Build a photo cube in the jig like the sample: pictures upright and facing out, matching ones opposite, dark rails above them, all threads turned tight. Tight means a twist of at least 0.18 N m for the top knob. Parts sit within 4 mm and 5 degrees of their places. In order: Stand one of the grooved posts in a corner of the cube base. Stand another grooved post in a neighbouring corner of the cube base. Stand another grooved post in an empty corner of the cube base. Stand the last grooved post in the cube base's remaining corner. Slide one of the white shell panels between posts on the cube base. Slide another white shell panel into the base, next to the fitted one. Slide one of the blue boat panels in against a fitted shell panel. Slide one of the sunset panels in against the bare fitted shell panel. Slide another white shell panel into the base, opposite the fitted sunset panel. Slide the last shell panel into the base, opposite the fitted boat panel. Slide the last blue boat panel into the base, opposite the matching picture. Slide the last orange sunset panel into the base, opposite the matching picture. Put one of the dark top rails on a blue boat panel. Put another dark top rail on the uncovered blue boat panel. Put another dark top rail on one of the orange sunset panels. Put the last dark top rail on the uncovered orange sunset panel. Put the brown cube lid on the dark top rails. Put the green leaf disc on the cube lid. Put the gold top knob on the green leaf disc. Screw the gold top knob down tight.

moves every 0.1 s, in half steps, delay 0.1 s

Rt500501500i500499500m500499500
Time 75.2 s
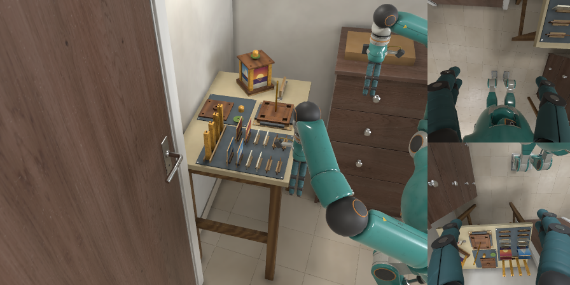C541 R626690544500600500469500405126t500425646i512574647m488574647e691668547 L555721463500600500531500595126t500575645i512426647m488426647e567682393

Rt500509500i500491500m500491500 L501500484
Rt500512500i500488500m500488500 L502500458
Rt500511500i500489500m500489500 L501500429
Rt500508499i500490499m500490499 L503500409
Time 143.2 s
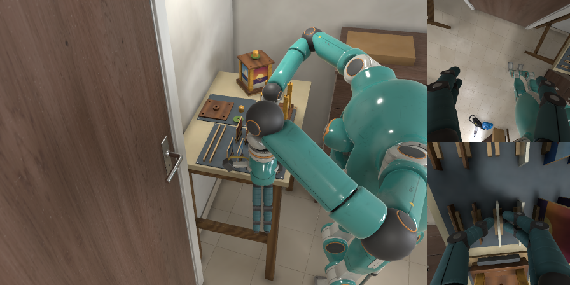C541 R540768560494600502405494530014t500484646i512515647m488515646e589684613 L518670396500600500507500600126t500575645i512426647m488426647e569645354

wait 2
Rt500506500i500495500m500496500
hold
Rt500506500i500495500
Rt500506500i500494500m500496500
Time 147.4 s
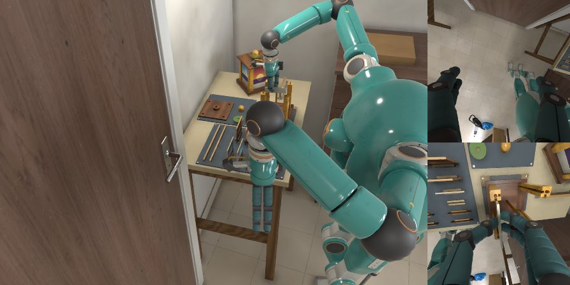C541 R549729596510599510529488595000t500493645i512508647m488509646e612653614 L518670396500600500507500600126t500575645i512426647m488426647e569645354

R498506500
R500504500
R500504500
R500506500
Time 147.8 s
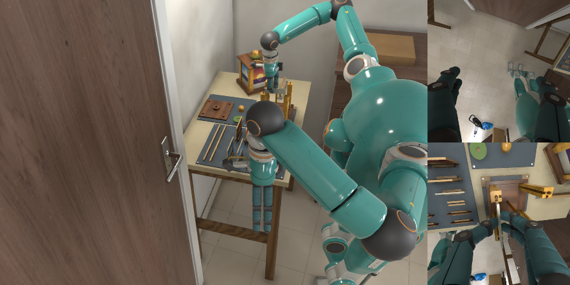C541 R549730596510599510529488595000t500493645i512508647m488509646e612654615 L518670396500600500507500600126t500575645i512426647m488426647e569645354

R498510500
R494510499
R494510499
R498508500502500502500
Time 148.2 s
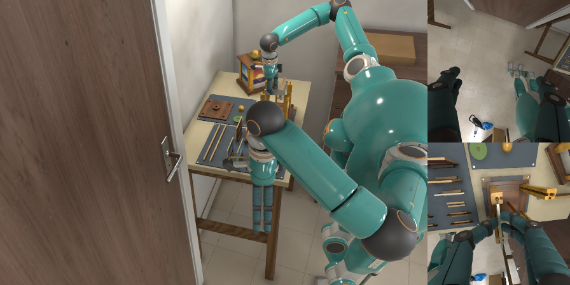C541 R548732596510599510529488595000t500493645i512508647m488509646e611655615 L518670396500600500507500600126t500575645i512426647m488426647e569645354

R502506500503502507500
R506502499502502509500
R506500499502502511500
R504502499502502511500
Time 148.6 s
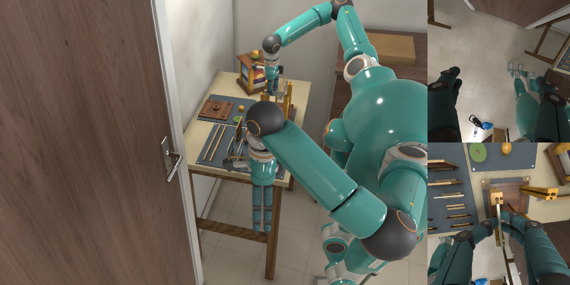C541 R549733596506599511530487594000t500493645i512508647m488509646e612653615 L518670396500600500507500600126t500575645i512426647m488426647e569645354

hold
Rt500512494i500488494
hold
hold
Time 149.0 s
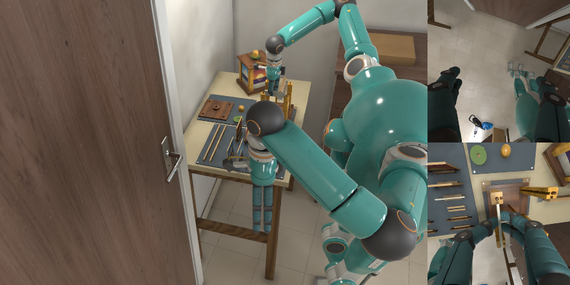C541 R549733596502599512532488594000t500492645i512508647m488509646e614651614 L518670396500600500507500600126t500575645i512426647m488426647e569645354

R500524500502500500500
R500550500504500499500
R500564500
R500566502
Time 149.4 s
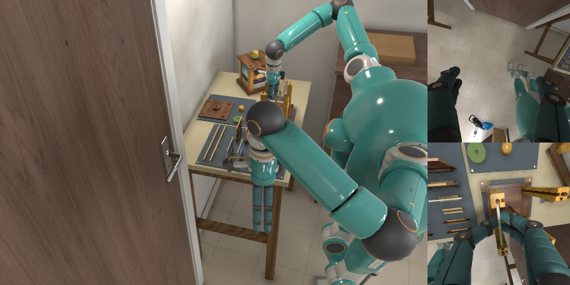C541 R549740596503599514531486594000t500492645i512508647m488509646e612654615 L518670396500600500507500600126t500575645i512426647m488426647e569645354

R500568500
R500566500
R500556500e479526502
R500546500
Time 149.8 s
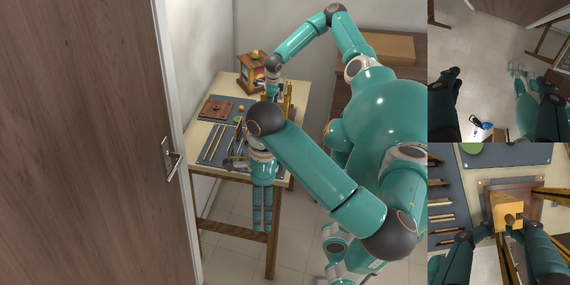C541 R549754596503599514532486594000t500492645i512508647m488509646e608661616 L518670396500600500507500600126t500575645i512426647m488426647e569645354

R498536500
R500526500
R500516500
R500506500502500500500
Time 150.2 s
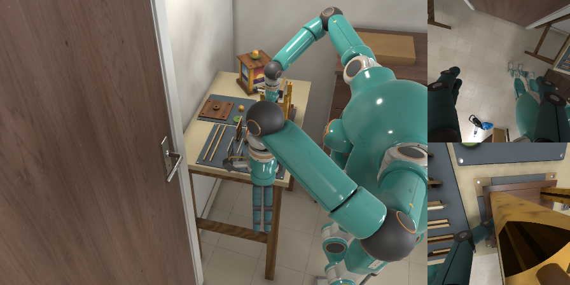C541 R549761596503599514532486594000t500492645i512508647m488509646e605665617 L518670396500600500507500600126t500575645i512426647m488426647e569646354

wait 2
Rt500509496i500491496m500493497
Rt500503499i500497499m500497499
Rt500499500i500501500m500501500
Rt500498500i500502500m500502500
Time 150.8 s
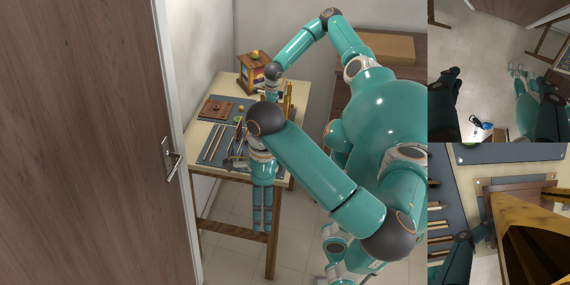C541 R549761596503599515532485594002t500490646i512509647m488510646e605666617 L518670396500600500507500600126t500575645i512426647m488426647e569646354

Rt500497500i500503500m500503500
Rt500496500i500504500m500504500
Rt500494500i500505500m500506500
Rm500503500
hold
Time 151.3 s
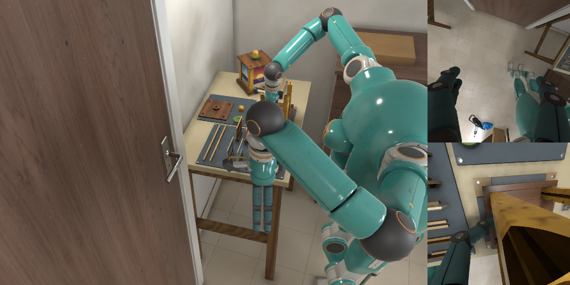C541 R549761596503599515532485594012t500485646i512514647m488515646e605666617 L518670396500600500507500600126t500575645i512426647m488426647e569646354

hold
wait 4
R498496498
R500472498
R500444500
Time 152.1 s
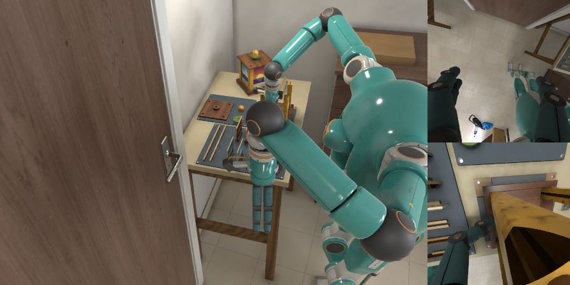C541 R549761596503599515532485594014t500484646i512515647m488515646e605665617 L518670396500600500507500600126t500575645i512426647m488426647e569646354

R500422500
R500412498
R500408500
R500410500
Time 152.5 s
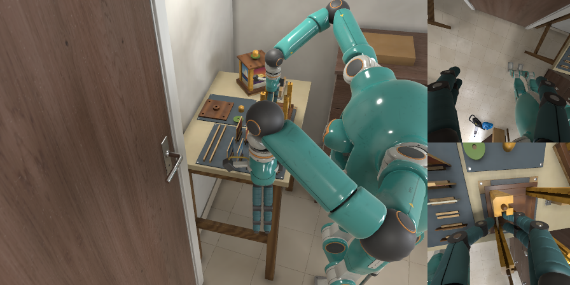C541 R549744596502599515532485594014t500484646i512515647m488515646e610657615 L518670396500600500507500600126t500575645i512426647m488426647e569646354

R496424491
R488442477498496500500
R470460452496480497500
R453474424497462495500
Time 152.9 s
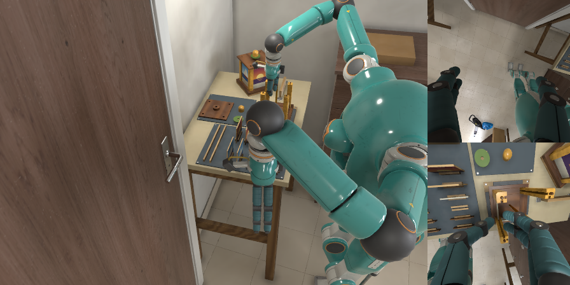C541 R547728592502599514529486595014t500484646i512515647m488515646e613652614 L518670396500600500507500600126t500575645i512426647m488426647e569646354

R440488405495442495500e406558503
R437498401495428495500e398556491
R439506403494422497500
R444512406494422497500
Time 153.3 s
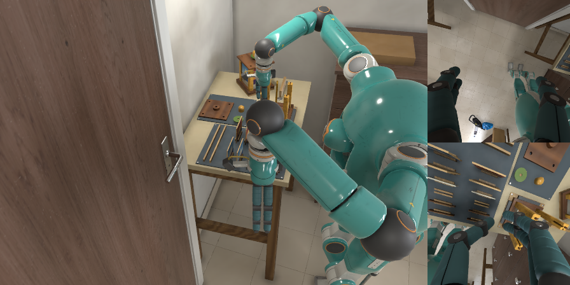C541 R535726572500599511484489598014t500484646i512515647m488515646e595663614 L518670396500600500507500600126t500575645i512426647m488426647e569645354

R446512410494422497500
R447516413496422499500
R446526410496422499500
R444534408498422500500
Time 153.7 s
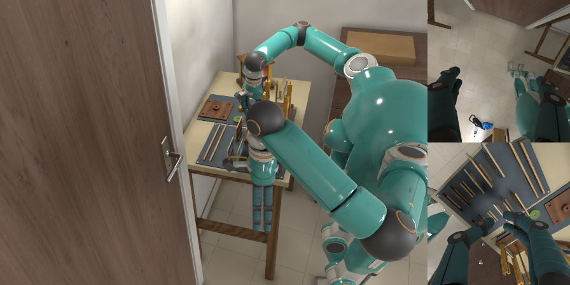C541 R521731550497600506427494568014t500484646i512515647m488515646e571676605 L518670396500600500507500600126t500575645i512426647m488426647e569646354

R446550410498430502500
R452564420497440504500e443540447
R467566447498462502500
R484554475500484502500
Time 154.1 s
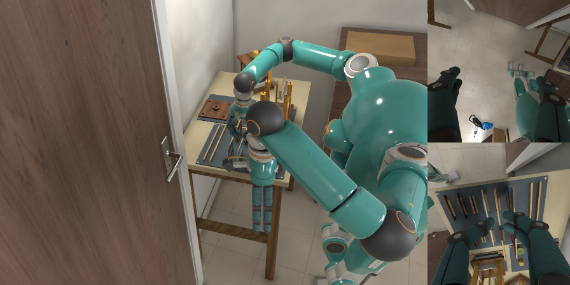C541 R512741535495600503406494533014t500484646i512515647m488515646e560683595 L518670396500600500507500600126t500575645i512426647m488426647e569646354

R496534491500496502500
R498512498
hold
hold
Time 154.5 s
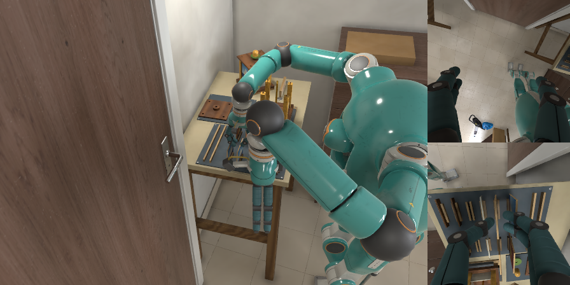C541 R511747533494600502405493530014t500484646i512515647m488515646e558687592 L518670396500600500507500600126t500575645i512426647m488426647e569646354

hold
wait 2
R502516500
R502530498
R502534498
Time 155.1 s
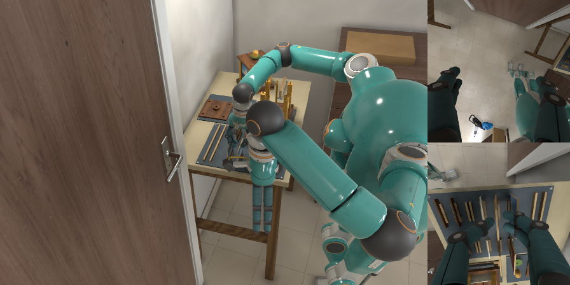C541 R511750533494600502405493530014t500484646i512515647m488515646e558689592 L518670396500600500507500600126t500575645i512426647m488426647e569646354

R502526498
R500516500
hold
hold
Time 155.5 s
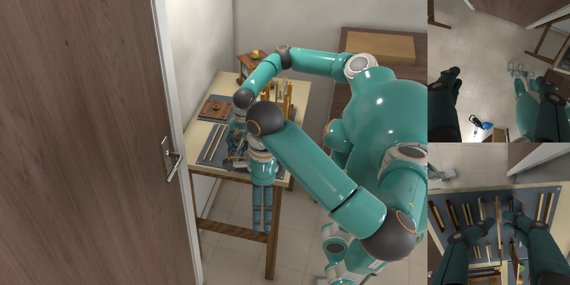C541 R511754533494600502405493530014t500484646i512515647m488515646e558691592 L518670396500600500507500600126t500575645i512426647m488426647e569646354

hold
Rt500506499i500494499m500496500
hold
Rt500506500i500494500m500496501
Rt500505500i500495500m500496500
Rt500504500i500495500m500495500
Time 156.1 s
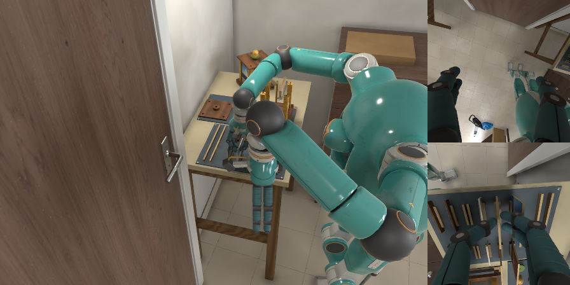C541 R511754533494600502405493530005t500489645i512510646m488512647e558691592 L518670396500600500507500600126t500575645i512426647m488426647e569646354

Rt500500499i500499500m500494500
Rt500499500m500497500
Rt500506497i500495498m500497498
Rt500512495i500492496m500495496
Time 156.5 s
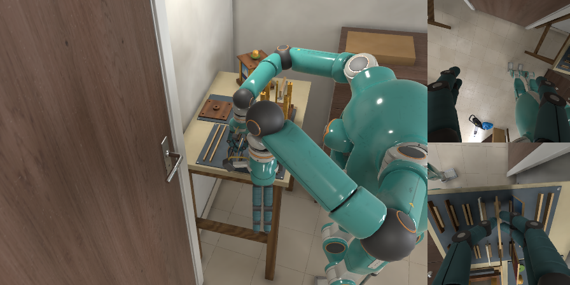C541 R511754533494600502405493530002t500489646i512508647m488508647e558691592 L518670396500600500507500600126t500575645i512426647m488426647e569646354

Rt500516493i500489495m500492496
Rt500514494
Rm500491496
Rt500512494
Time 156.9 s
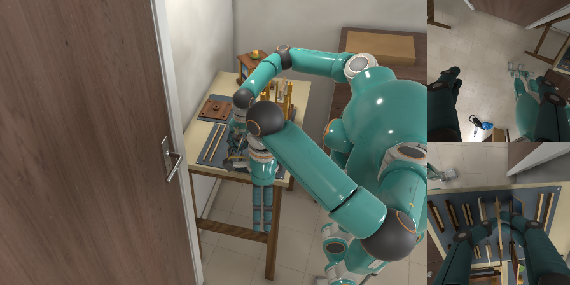C541 R511754533494600502405493530000t500492645i512508647m488508646e558691592 L518670396500600500507500600126t500575645i512426647m488426647e569646354

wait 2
R502478500
R504454503
R514432515
R531422532500500498500
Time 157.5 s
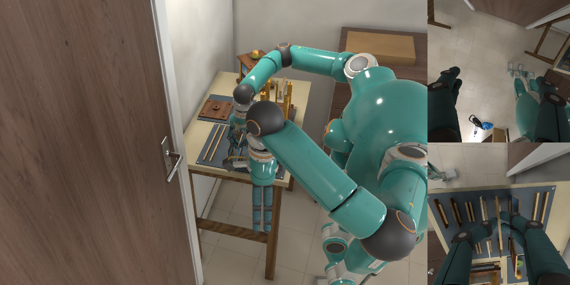C541 R512748533493600502405493530000t500492645i512508647m488508646e558688593 L518670396500600500507500600126t500575645i512426647m488426647e569646354

R550418550
R563420565502500498500
R571426574
R575432577502500498500
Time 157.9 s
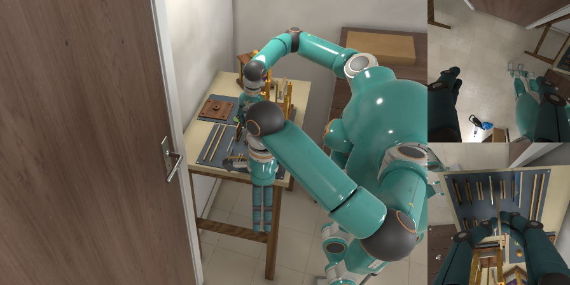C541 R523730545494600503405493530000t500492645i512508647m488508646e568678602 L518670396500600500507500600126t500575645i512426647m488426647e569646354

R576438582503502496500
R576442583505502497500
R576444585
R575448587503500496500
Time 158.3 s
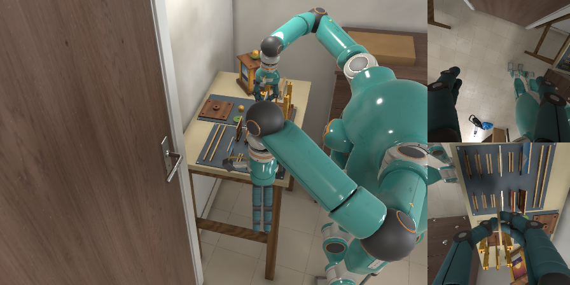C541 R539717562494600505405493530000t500492645i512508647m488508646e590664613 L518670396500600500507500600126t500575645i512426647m488426647e569646354

R574454591503500496500
R572462595
R569472600502502498500e634428460
R564484602e612450456
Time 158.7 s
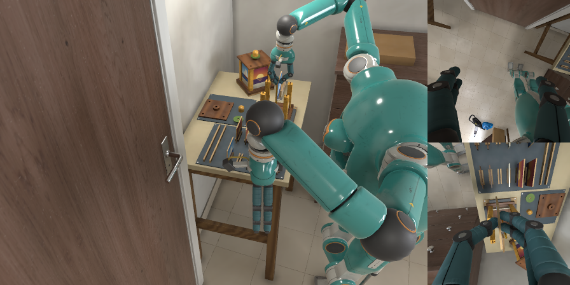C541 R555708582495600507405494530000t500492645i512508647m488508646e621645611 L518670396500600500507500600126t500575645i512426647m488426647e569646354

R553506587502500498500
R540526569
R523536541
R511540518502500500500
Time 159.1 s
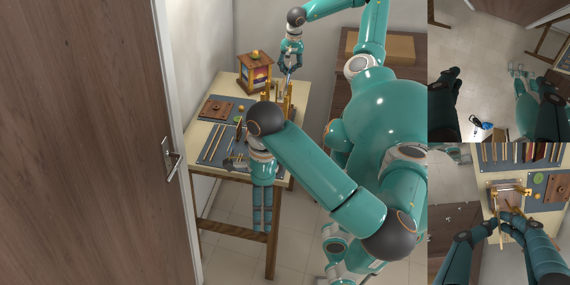C541 R565710599496600508405494531000t500492645i512508647m488508646e640637603 L518670396500600500507500600126t500575645i512426647m488426647e569646354

R503528505
R500512502
hold
hold
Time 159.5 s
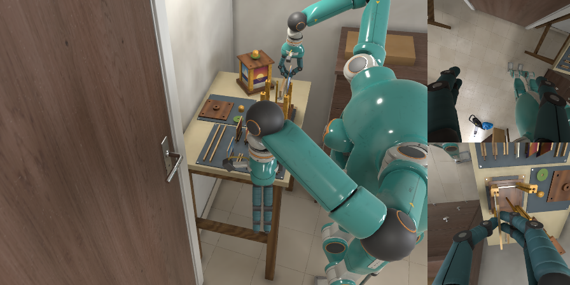C541 R566715601496600508405494531000t500492645i512508647m488508646e640636603 L518670396500600500507500600126t500575645i512426647m488426647e569646354

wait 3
R501500496
R503502494
hold
R500504500
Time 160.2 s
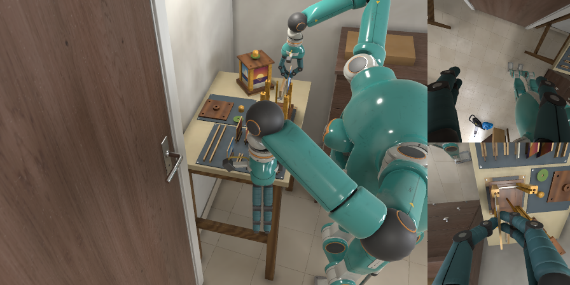C541 R566715600496600508405494531000t500492645i512508647m488508646e640636603 L518670396500600500507500600126t500575645i512426647m488426647e569646354

R500506500
R500506500
R500508498
R501508494
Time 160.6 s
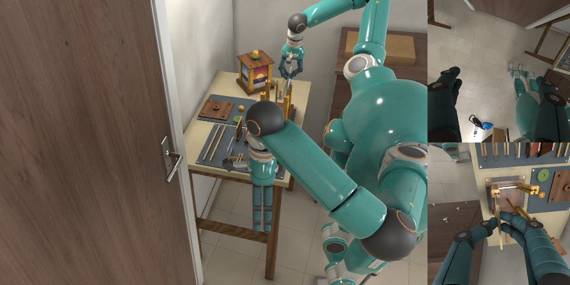C541 R566716600496600508405494531000t500492645i512508647m488508646e640636603 L518670396500600500507500600126t500575645i512426647m488426647e569646354

R501508496
R500508500
R499506504496500501500
R500502508491502504500
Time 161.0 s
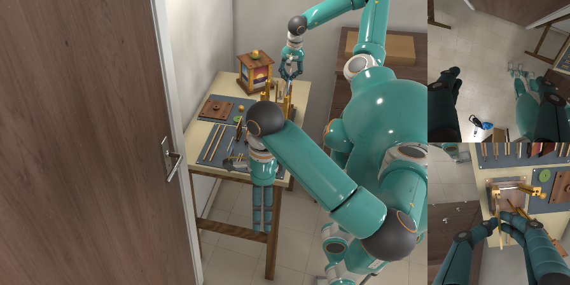C541 R566718599496600508405494531000t500492645i512508647m488508646e639636603 L518670396500600500507500600126t500575645i512426647m488426647e569646354

R502500511491502504500
R502502509491500502500
hold
R502500500498500502500
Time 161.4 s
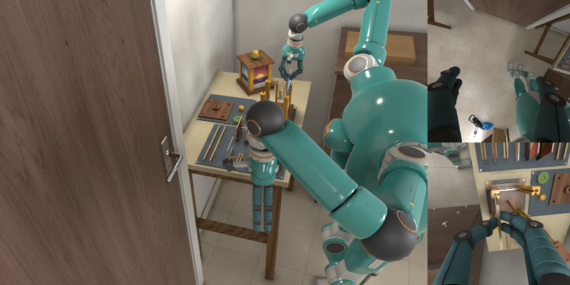C541 R567718601494600502405494532000t500492645i512508647m488508646e641636603 L518670396500600500507500600126t500575645i512426647m488426647e569646354

hold
R500500500
R500504500
R500526500
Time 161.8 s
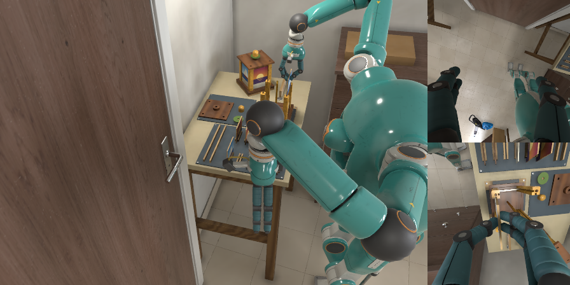C541 R567718601493600501405493532000t500492645i512508647m488508646e642636602 L518670396500600500507500600126t500575645i512426647m488426647e569646354

R500550500
R500566500
R498568500
R500560500
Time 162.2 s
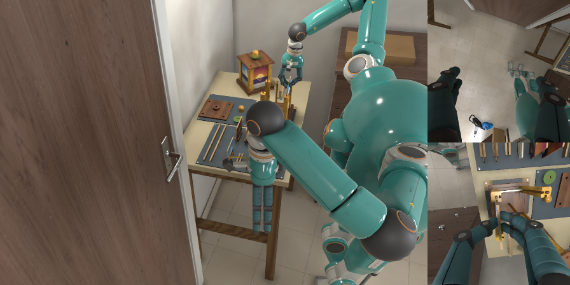C541 R567729601493600501405493532000t500492645i512508647m488508646e638637604 L518670396500600500507500600126t500575645i512426647m488426647e569646354

R500550500
R500538500
R500528500
R500516500
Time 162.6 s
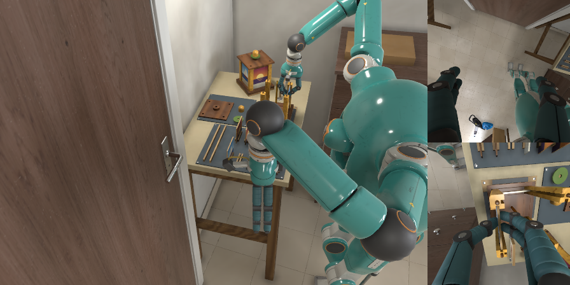C541 R567739601493600501405493532000t500492645i512508647m488508646e633639607 L518670396500600500507500600126t500575645i512426647m488426647e569646354

Rt500511495i500488495
hold
hold
Rt500506497i500494497m500495498
Rt500501500i500501500m500499500
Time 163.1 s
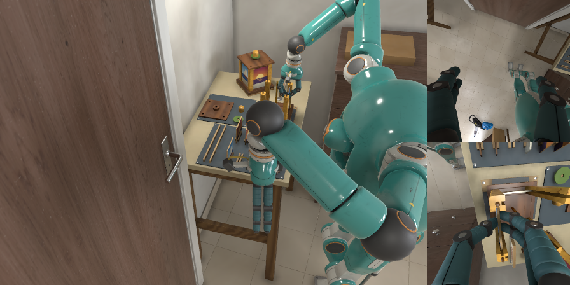C541 R567741601493600501405493532000t500492645i512508647m488508646e632640607 L518670396500600500507500600126t500575645i512426647m488426647e569646354

Rt500499500i500502500m500502500
Rt500497500i500503500m500503500
Rt500496500i500503500m500504500
R500500500t500494500i500505500m500506500
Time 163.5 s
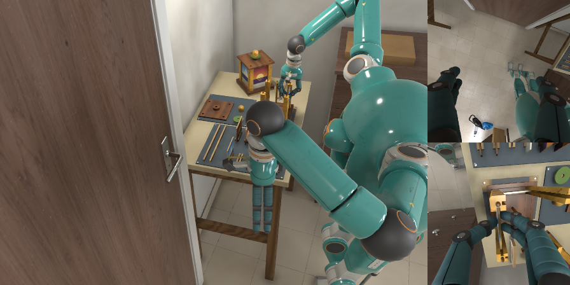C541 R567741601493600501405493532004t500490645i512510647m488510646e632640607 L518670396500600500507500600126t500575645i512426647m488426647e569646354

Rm500507500
Rm500507500
Rm500506500
Rm500505501
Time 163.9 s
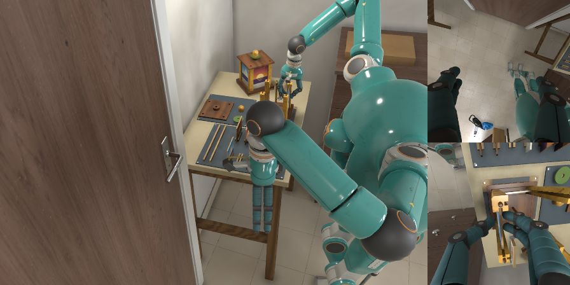C541 R567741601493600501405493532013t500484646i512515647m488515646e632640607 L518670396500600500507500600126t500575645i512426647m488426647e569646354

Rm500504501
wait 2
R500500500
R500486500
R500460500m500502500
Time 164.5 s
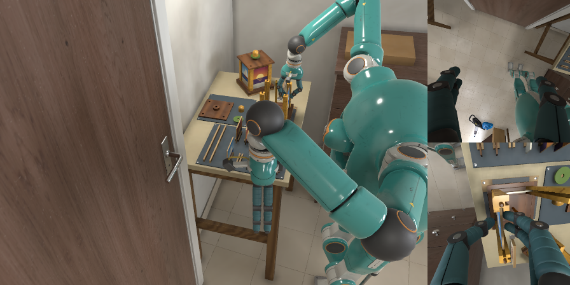C541 R567741601493600501405493532015t500484646i512515647m488517647e632640607 L518670396500600500507500600126t500575645i512426647m488426647e569646354

R497436495e529492489
R494424487m500501500
R485434471m500498500
R473452450500500498500m500496500
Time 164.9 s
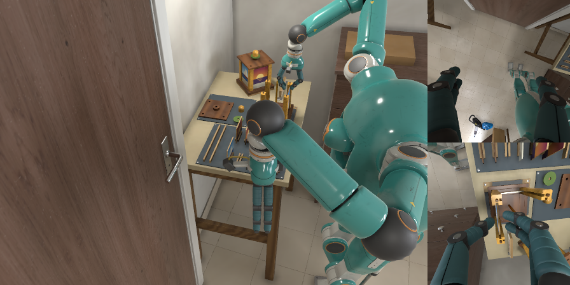C541 R565726598493600501406493532015t500484646i512515647m488518647e638638605 L518670396500600500507500600126t500575645i512426647m488426647e570645354

R453474434
R434496427
R416518425500498500500
R405532433
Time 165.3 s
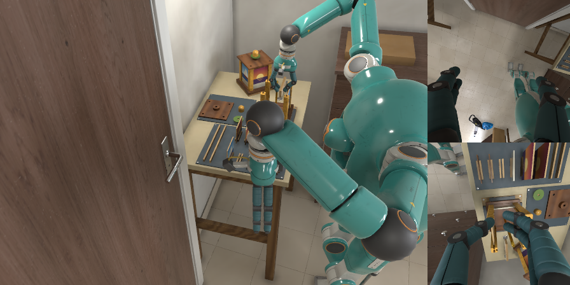C541 R555723585494600502405493532014t500484646i512515647m488515647e628642609 L518670396500600500507500600126t500575645i512426647m488426647e570645354

R399542440500498500500
R399548444
R402556449e376580489
R411566455500498500500
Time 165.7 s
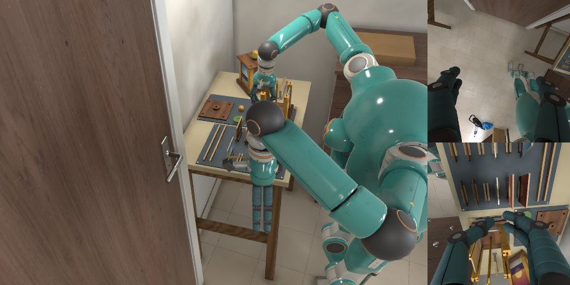C541 R533733572494600501405494531014t500484646i512515647m488515647e600661615 L518670396500600500507500600126t500575645i512426647m488426647e570645354

R433566465
R463558481
R485542493
R496522499
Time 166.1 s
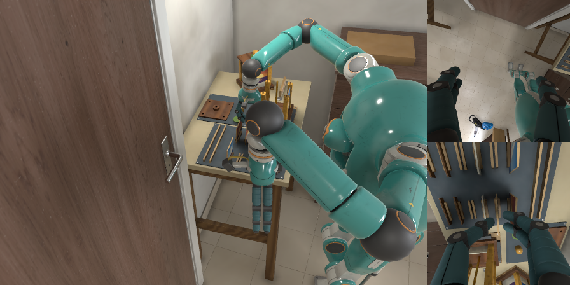C541 R521746566495600502405495530014t500484646i512515647m488515647e583673611 L518670396500600500507500600126t500575645i512426647m488426647e569645354

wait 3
R500500500
hold
hold
R502514498
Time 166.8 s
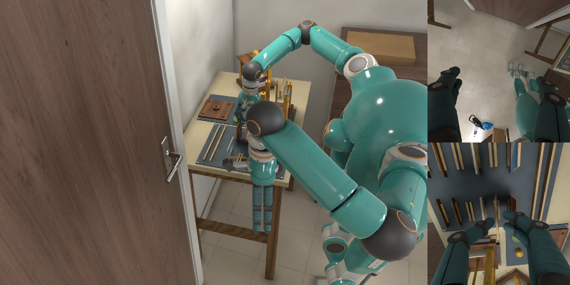C541 R521747566494600502405494530014t500484646i512515647m488515647e582675611 L518670396500600500507500600126t500575645i512426647m488426647e569645354

R504526499
R504530499
R500526500
R500516500
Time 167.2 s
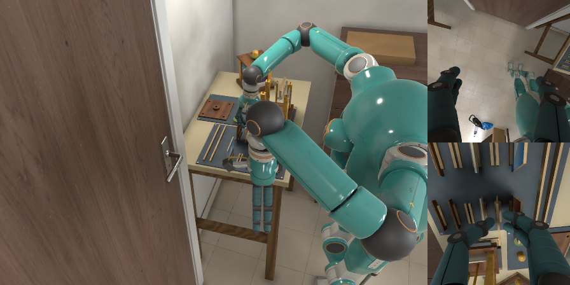C541 R522752566494600502405494530014t500484646i512515647m488515647e582677611 L518670396500600500507500600126t500575645i512426647m488426647e569645354

hold
hold
hold
Rt500505500i500494500m500495500
hold
